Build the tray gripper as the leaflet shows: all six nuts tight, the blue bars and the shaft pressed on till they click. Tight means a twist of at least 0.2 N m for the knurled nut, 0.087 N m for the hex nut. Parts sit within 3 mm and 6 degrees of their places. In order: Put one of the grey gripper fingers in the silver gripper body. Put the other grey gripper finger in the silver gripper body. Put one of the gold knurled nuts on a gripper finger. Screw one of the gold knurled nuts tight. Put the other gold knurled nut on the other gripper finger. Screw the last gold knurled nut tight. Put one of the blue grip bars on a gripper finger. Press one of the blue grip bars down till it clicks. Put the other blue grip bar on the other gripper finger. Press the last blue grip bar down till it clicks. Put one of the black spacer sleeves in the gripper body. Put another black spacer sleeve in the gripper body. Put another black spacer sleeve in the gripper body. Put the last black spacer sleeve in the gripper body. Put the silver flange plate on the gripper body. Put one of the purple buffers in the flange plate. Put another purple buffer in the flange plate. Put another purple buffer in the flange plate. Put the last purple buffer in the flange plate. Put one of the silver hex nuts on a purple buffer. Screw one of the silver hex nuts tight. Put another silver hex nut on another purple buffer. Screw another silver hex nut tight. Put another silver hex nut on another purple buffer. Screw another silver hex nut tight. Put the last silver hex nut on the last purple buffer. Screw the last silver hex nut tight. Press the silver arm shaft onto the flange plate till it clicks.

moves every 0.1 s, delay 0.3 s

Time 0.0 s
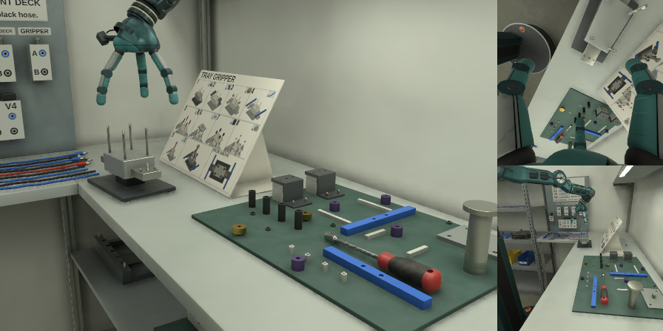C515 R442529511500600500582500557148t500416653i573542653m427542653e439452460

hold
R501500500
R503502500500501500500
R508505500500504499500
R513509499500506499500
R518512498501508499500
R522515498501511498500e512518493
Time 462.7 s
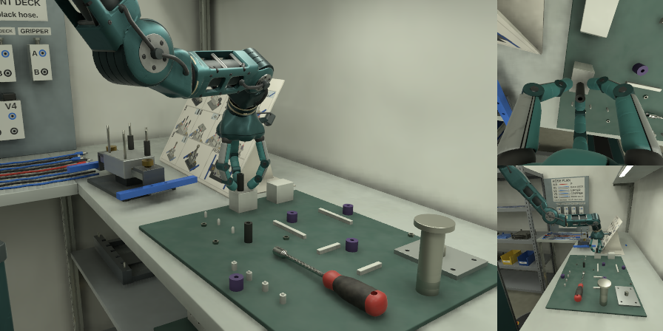C515 R496571492500600500529500404028t500477652i519511653m481511653e459503425

hold
Rt500504500i495497499m505497500
Rt500504500i494497499m505497500
Rt500504501i495497500m505497500
Rt500504500m505497500
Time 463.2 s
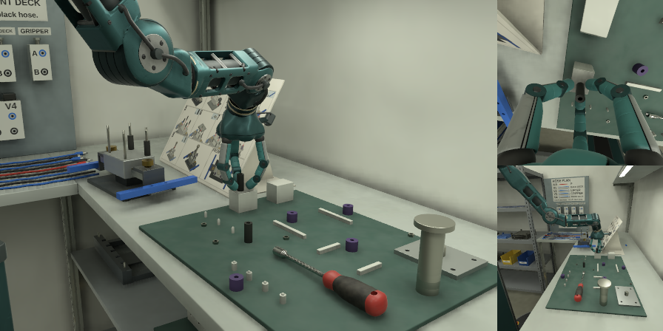C515 R496571492500600500529500404021t500481652i515509653m484509653e459503425

Rt500505500i496497500m505497500
Rt500502499i497498498m503498498
Rt500505498i493496496m507496496
Rt500508496i489494493m511494493
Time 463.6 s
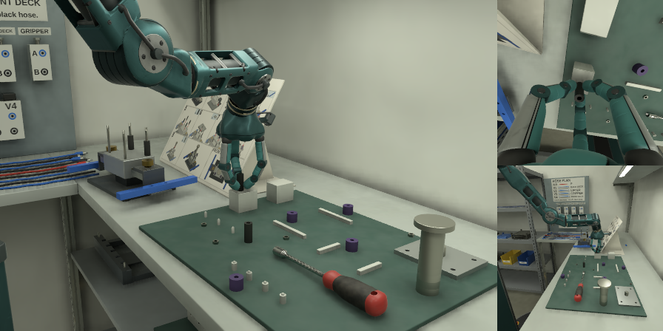C515 R496571492500600500529500404012t500485653i512507653m488507653e459503425

Rt500509496i488493493m512493493
Rm512493493
Rt500508496i489494494
hold
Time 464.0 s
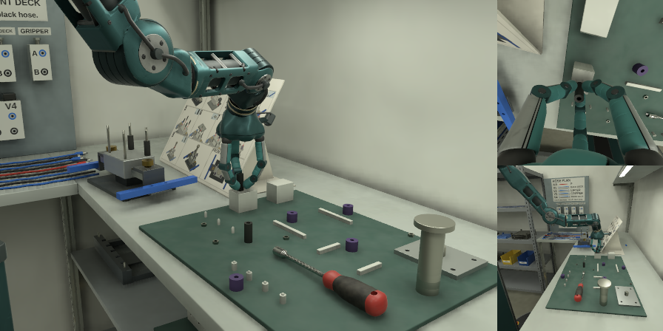C515 R496571492500600500529500404010t500486653i510506652m488507653e459503425

hold
R500492500
R500483500
R500474500
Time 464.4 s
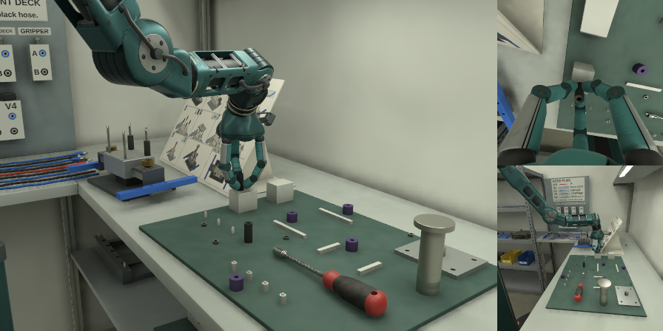C515 R496571492500600500529500404010t500486652i510506652m488507653e459503425

R497469500
R483467504500497500500
R467468509500493500500
R455472512499490500500
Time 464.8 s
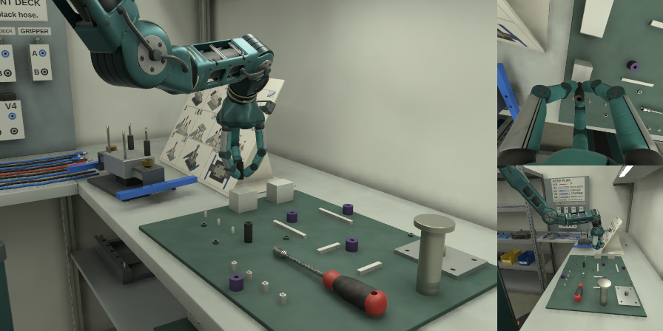C515 R496563492500600501529500404010t500486652i510506652m488507653e459504424

R450475514499489500500
R449479515499489501500
R450480517500489501500
R453484519500489501500
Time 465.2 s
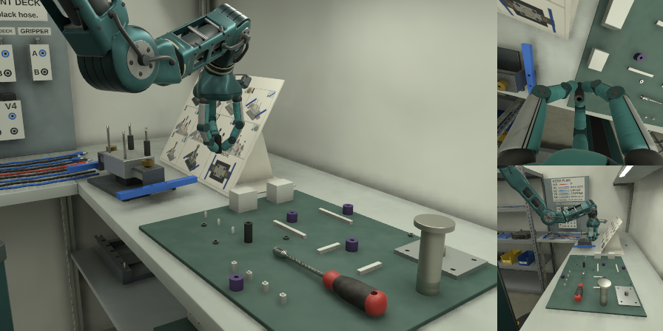C515 R482550495501600500539500408010t500486652i510506652m488507653e454506425

R454487521500489501500
R456491523500490501500
R458493525500491500500
R460495527500491500500
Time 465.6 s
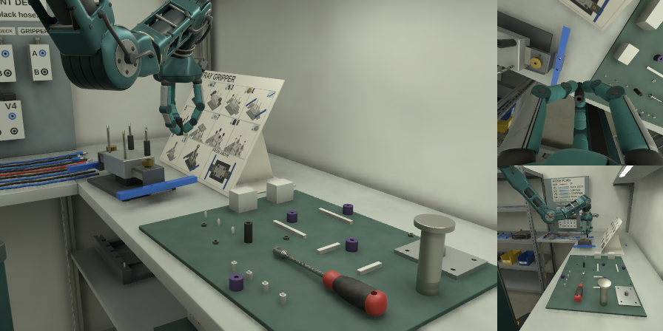C515 R462543503500600500553500415009t500486652i510506652m488507653e447505429

R461496527500491500500
R462497527501492501500
R464497526501492501500
R470497522501493500500i489495494
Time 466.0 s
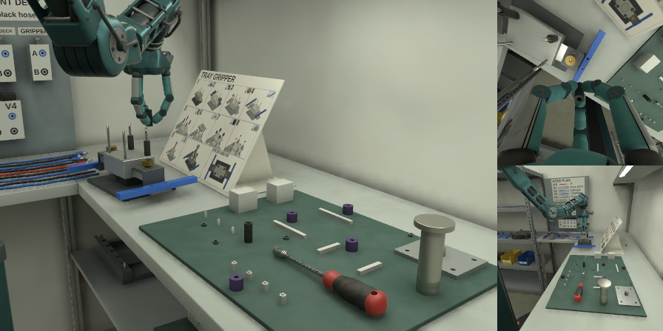C515 R445540514500600500564500423009t500486652i510506652m488507653e441501437

R477498516500495500500i489495494
R487499509i489495494m513493493
Ri489495494m513493493
Ri489495494m513493493
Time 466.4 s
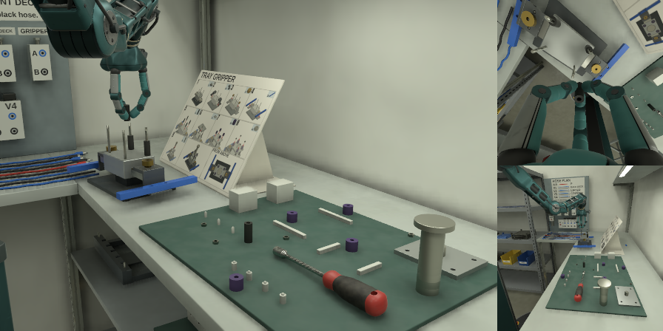C515 R431539523500600500572500430010t500486652i510506652m488507653e436495446

Ri489495494m513493493
Ri489495494m513493493
Ri489495494m513493492
R500504500i489496494m513494492
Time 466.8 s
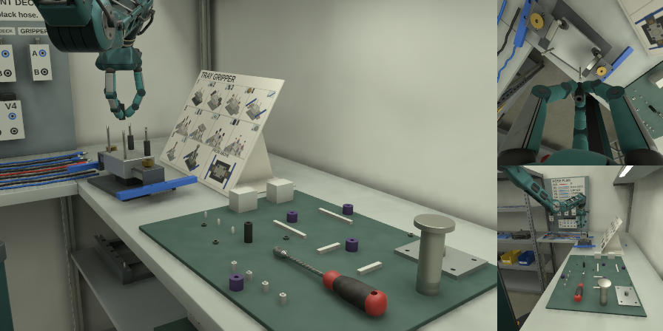C515 R429539525500600500573500431009t500486652i510506652m488507653e434493448

R501511499i489496494
R501515498i489496494m513494493
R501514499i489496494m513494493
R501511499i489496494m513494493
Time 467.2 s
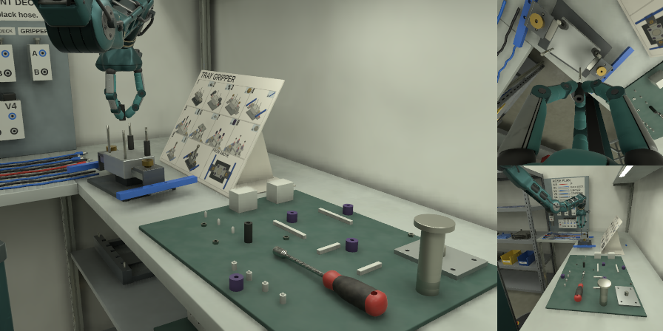C515 R429540525500600500573500431009t500486652i510506652m489507652e434493448

R500508500i489496494m513494493
R500506500i489496494m513494493
Ri489496494m513494493
Ri489496494m513494493
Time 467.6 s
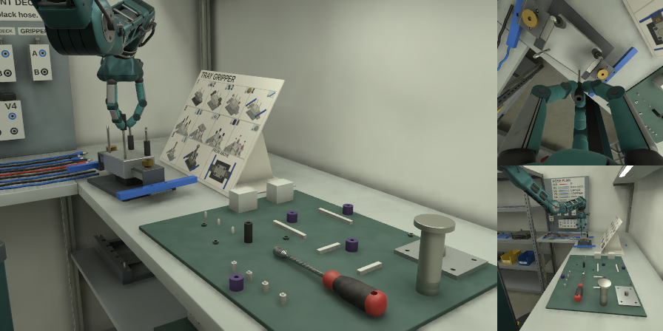C515 R429545525500600500573500431009t500486652i510506652m489507652e434494447

Ri489496494m513494493
Ri489496494m513494493
R500504499i489496495m513494493
R500511499i489496495m513494493
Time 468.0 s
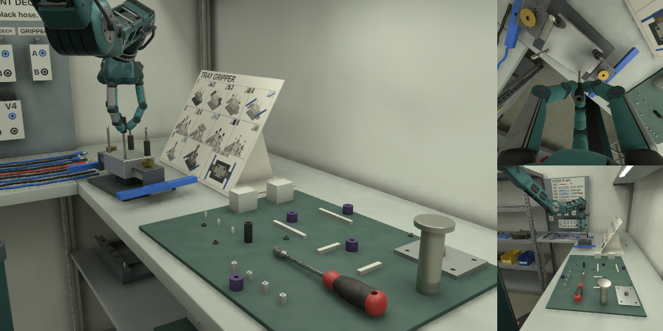C515 R429546525500600500573500431009t500486652i510506652m489507652e434494447

R500519500i489496495m513494493
R500525500i489496494m513494493
R500526500i489496494m513494493
R500525499i489496494m513494493
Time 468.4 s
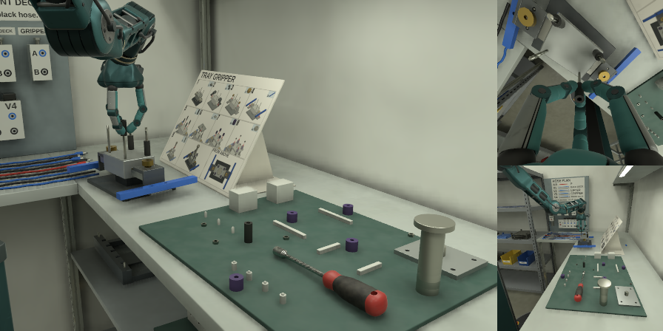C515 R429549525500600500573500431010t500486652i510506652m489507652e434494447

R500520500i489496494m513494493
R500514500i489496494m513494493
R500508500i489496494m513494493
Ri489496495m513494493
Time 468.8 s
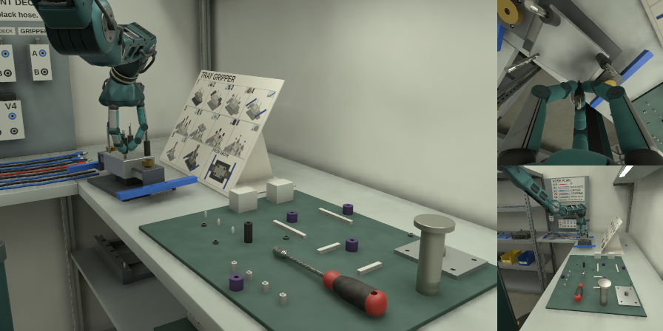C515 R429560525500600500573500431009t500486652i510506652m489507652e434494447

Ri489497495m513494493
Ri489497495m513494493
Ri489496494m513494493
Rt500504498i494498497m507497497
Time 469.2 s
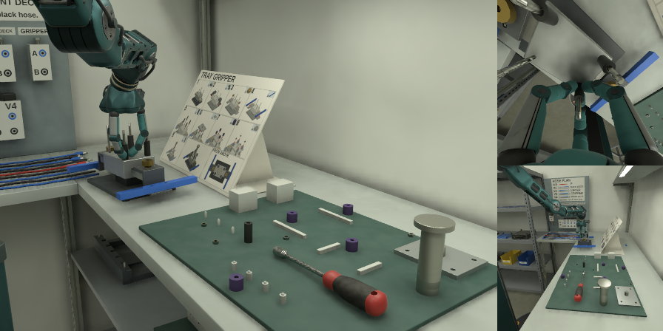C515 R429562525500600500573500431009t500486652i510506652m489507652e434493448

Rt500499500i500500501m501500500
Ri501501500m499500500
Rt500498500i501501500m499501500
Ri502501499m498501499
Rt500497500i502501500m498501500
Rt500493500i507504500m494504500
Rt500495500
hold
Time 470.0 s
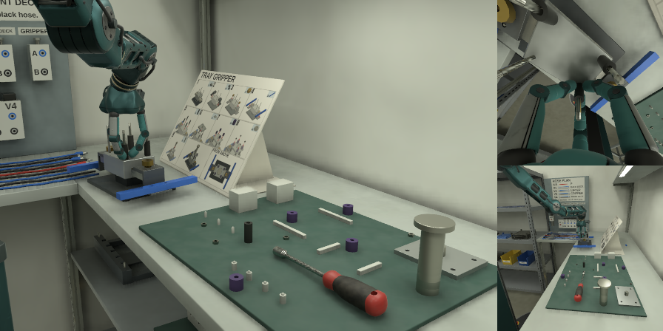C515 R429563525500600500573500431014t500484652i512507652m487508653e434493448

hold
R500500500
hold
hold
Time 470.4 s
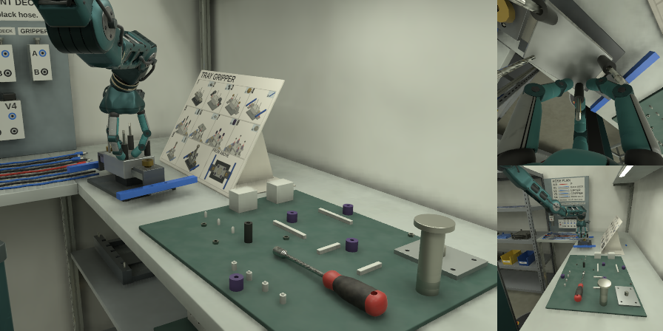C515 R429563525500600500573500431026t500478652i518510652m481511653e434493448

R500490500
R500478500
R500465500
R501459498500500500500
R506457494500501500500
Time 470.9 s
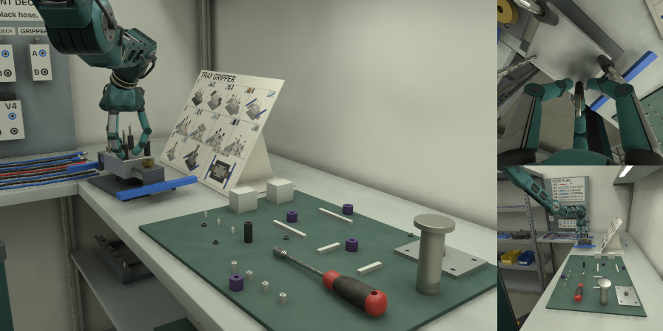C515 R429560525500600500573500431028t500478652i519511652m481511653e434493448

R514463488500503500500
R528479479499507500500
R539495470499510500500
R546504465499511500500
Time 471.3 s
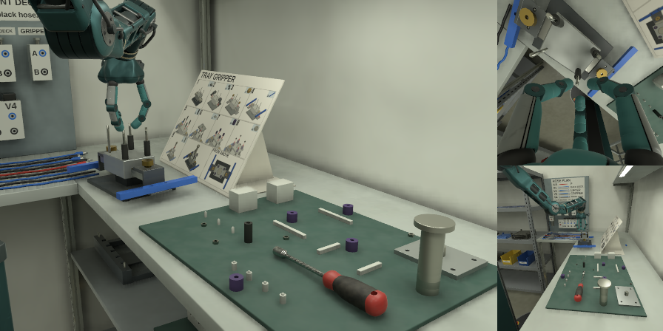C515 R431543523500600501572501431028t500478652i519511652m481511653e435495446

R547505465499511500500
R547506466499512500500
R546507467500512500500
R547508468500512500500
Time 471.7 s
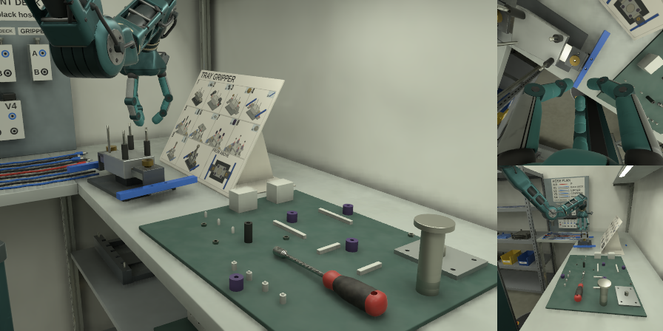C515 R447541511500600501562501421028t500478652i519511652m481511653e440502437

R547508469499512499500
R548509470499511499500
R549509471499509499500
R549510472499505500500
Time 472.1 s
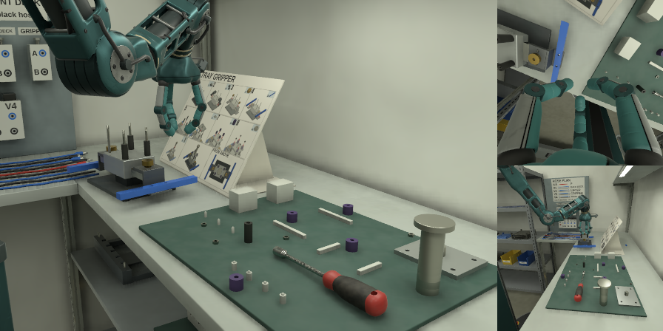C515 R466544497499600501547501412028t500478652i519511652m481511653e446507426

R549510472
R549510473499497499500
R549510474498492498500
R547510476498487499500
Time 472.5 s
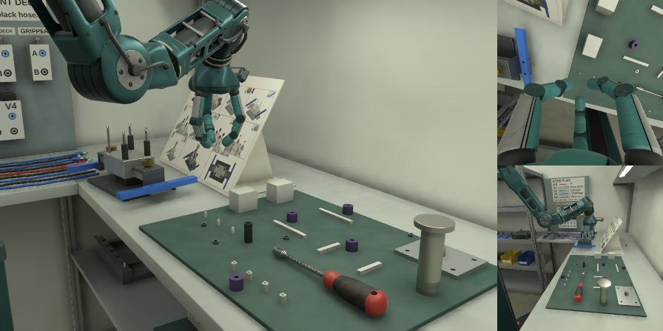C515 R486548485500600500538500407028t500478652i519511652m481511653e452509419

R544509479499483499500
R538507484500481499500
R532506488499481499500
R526505492499481498500
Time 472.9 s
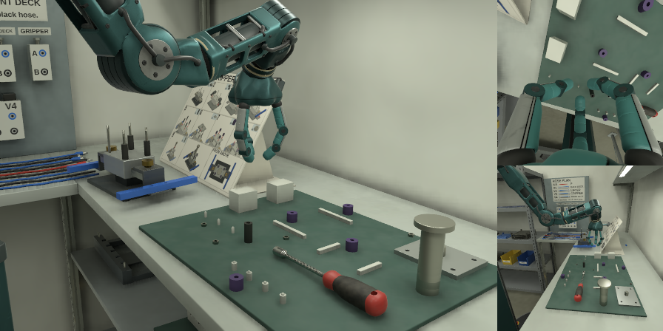C515 R506552474501600498549498413028t500478652i519511652m481511653e462505418

R522505495500481498500
R518504498500480498500
R515503499501481498500
R512502500501481498500
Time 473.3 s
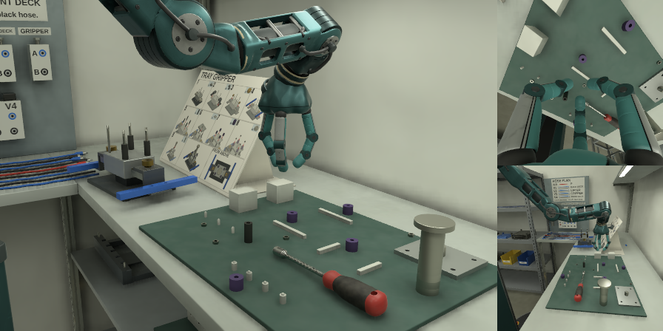C515 R519554469503600498571497430028t500478652i519511652m481511653e474497420

R510502500501481498500
R508502502501481497500
R506502503501481496500
R505501503501481496500
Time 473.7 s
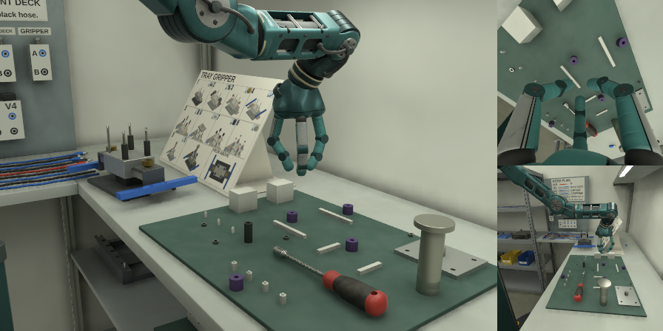C515 R525556469506600501588495452028t500478652i519511652m481511653e482489423

R505501503502481496500
R504501503502481495500
R503502503501481495500
R502502503500481495500
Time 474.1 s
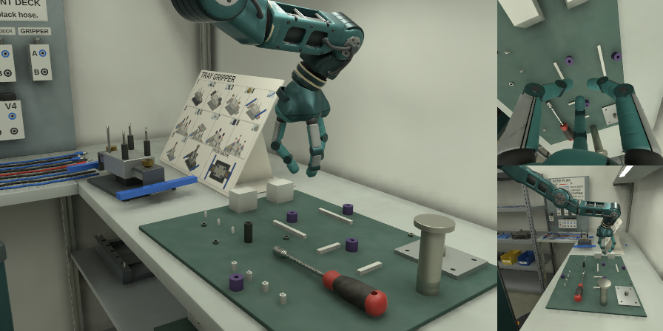C515 R528557470510599505597491478028t500478652i519511652m481511653e486482427

R502502504500481495500
R501502503500482495500
R502501503500482495500
R501502501500481496500
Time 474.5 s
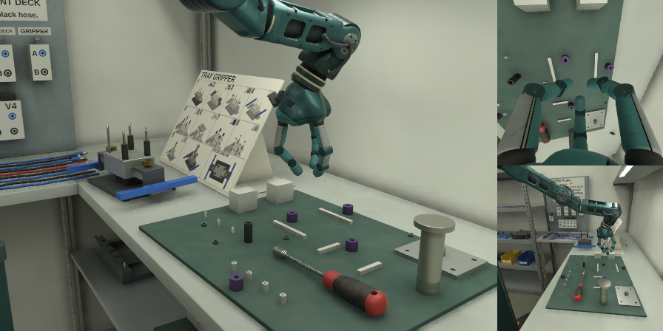C515 R529558471515598510599485505028t500478652i519511652m481511653e487478429

R500502502499481496500
R499503501498481496500
R499502501498481496500
R498502500497481497500
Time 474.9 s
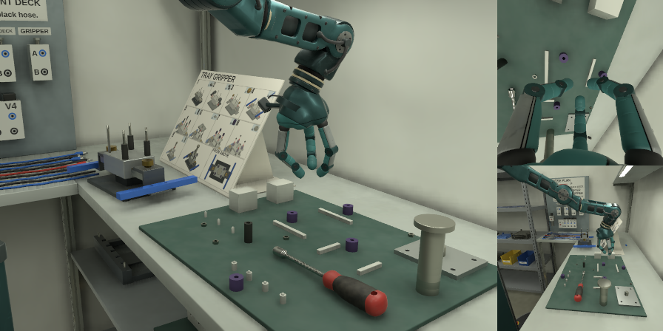C515 R530558472518597514593478531028t500478652i519511652m481511653e486477431

R497502500497481497500
R497502499496481497500
R496503497496482498500
R496502498496482499500
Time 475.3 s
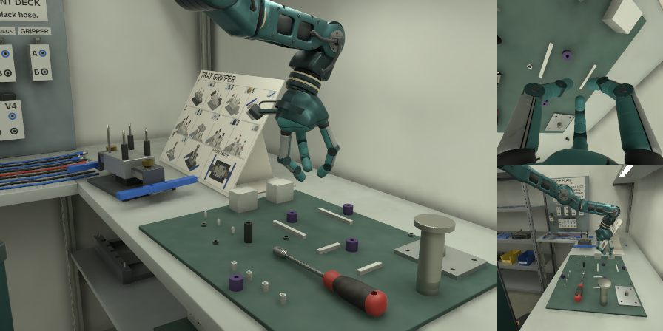C515 R529559473519597516579475556028t500478652i519511652m481511653e484477433

R495503498495481500500
R495503498495481500500
R495502497495481500500
R494503496495482500500
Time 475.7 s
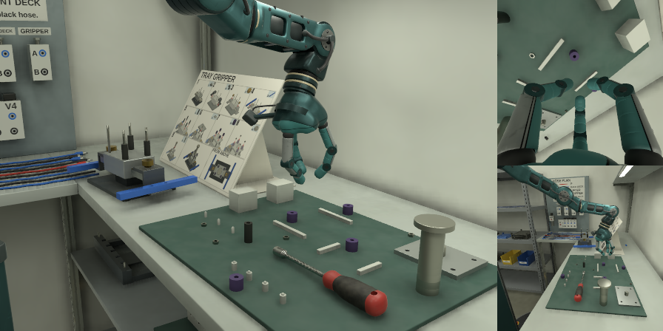C515 R528560472516597516561477576028t500478652i519511652m481511653e482479435

R494502496495482501500
R493503496496481501500
R494503497496481501500
R493504496496481501500
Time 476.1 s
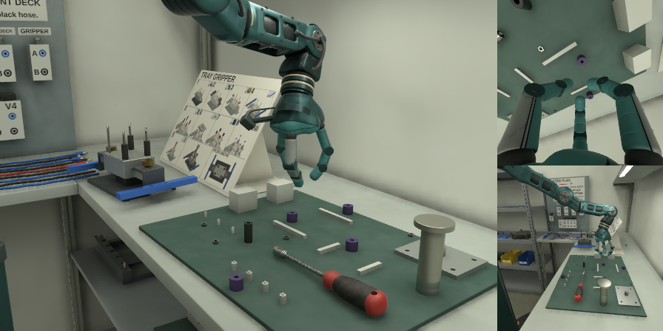C515 R525562470512598513538484591028t500478652i519511652m481511653e480479436

R494502497496481502500
R493503496496481502500
R493504496496481501500
R492504495497481501500
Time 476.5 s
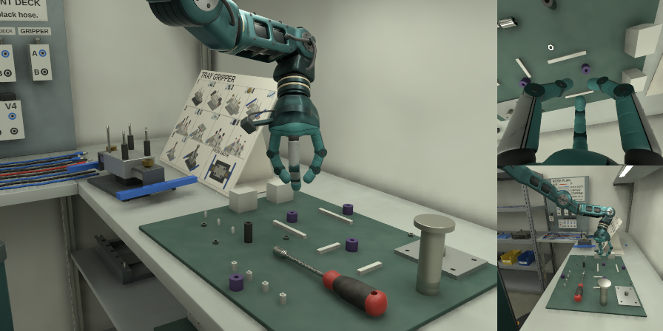C515 R522563469507599510512490599028t500478652i519511652m481511653e477483436

R492504495498481501500
R492504494498481501500
R491504493498481501500
R491503492499481501500
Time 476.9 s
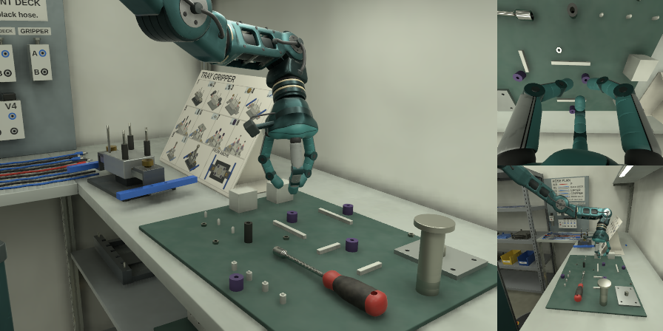C515 R519564467502600506484494599028t500478652i519511652m481511653e472488435

R490503492499481500500
R489503491499481500500
R489502491499481500500
R489501489499481500500
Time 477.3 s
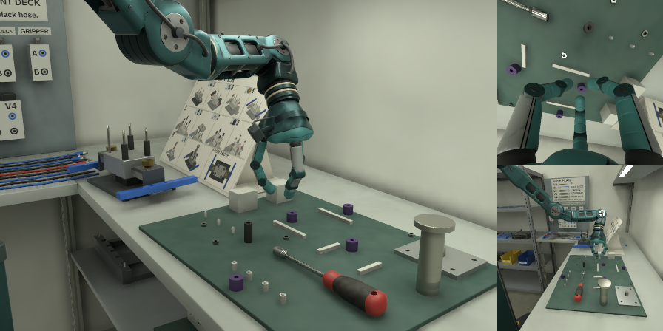C515 R516566464499600504458496591028t500478652i519511652m481511653e466497430

R489501489499481499500
R489501488499481499500
R490501489499480499500
R490501490500480499500
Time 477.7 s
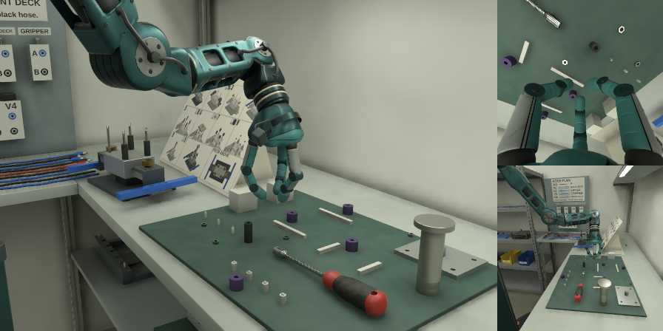C515 R511566460498600502435497576028t500478652i519511652m481511653e458505423

R490501490500481499500
R490502490500481500500
R490502491500481500500
R490502491500481499500
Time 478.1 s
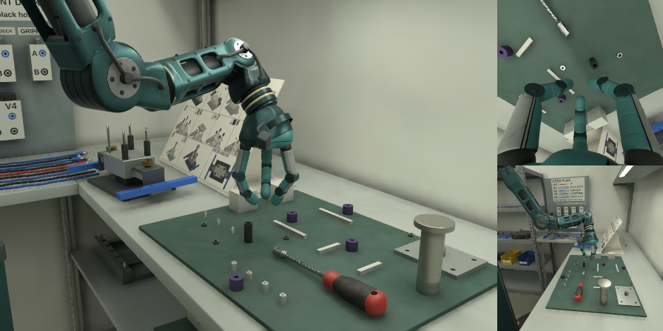C515 R507567455500600501416499554028t500478652i519511652m481511653e451511415

R489502492500481499500
R490502492500482500500
R492502493500485500500
R496501496500491500500
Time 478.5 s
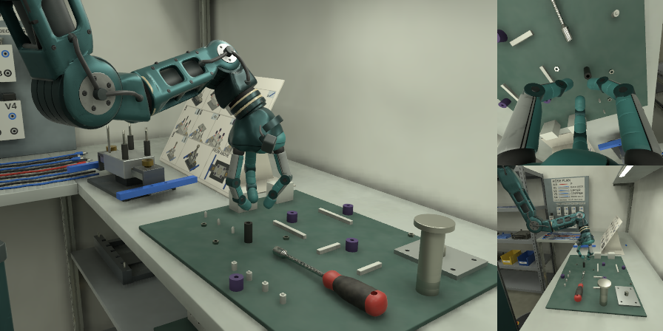C515 R503567452500600500404500529028t500478652i519511652m481511653e444515407

hold
hold
R500501500
hold
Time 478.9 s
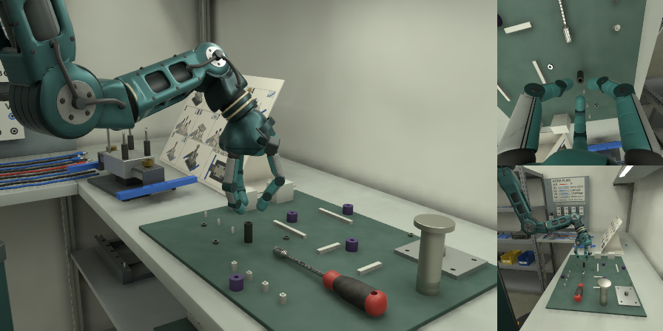C515 R500568449500600500401500511028t500478652i519511652m481511653e440517401

hold
R499500500
R499501500
hold
hold
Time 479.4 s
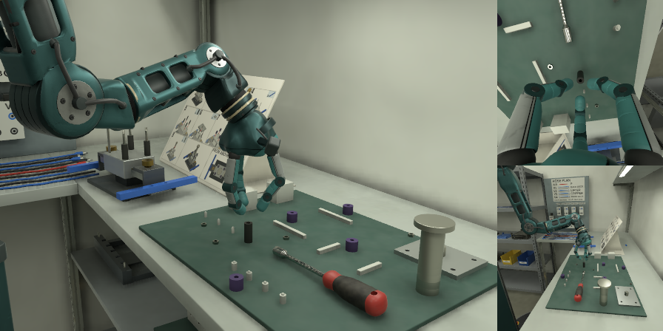C515 R500568449500600500401500512028t500478652i519511652m481511653e440517401

hold
R500509500
R500518500
R500525499
R501526500
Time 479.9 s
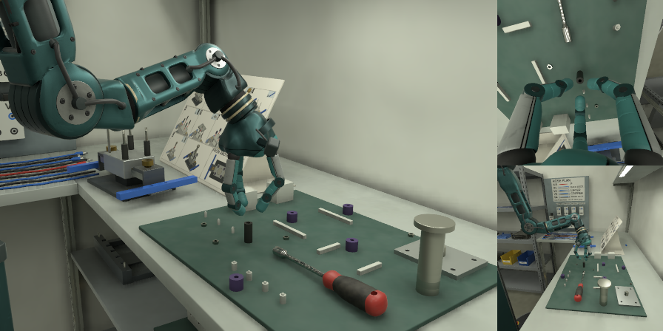C515 R500568449500600500401500512028t500478652i519511652m481511653e440517401

R500522500
R500515500
R500507500
hold
